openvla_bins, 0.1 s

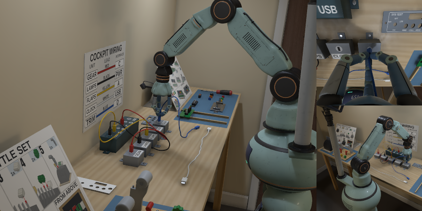R 8 35 1820, -8 96 29, 72 -15 68, 3, tips 0 -9 146, 7 7 145, -9 3 146. Base. Camera 636, 7 -96 -29

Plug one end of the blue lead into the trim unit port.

128 130 129 128 128 128 0 128 128 128 128 128 128 128 128 128 128 128 128
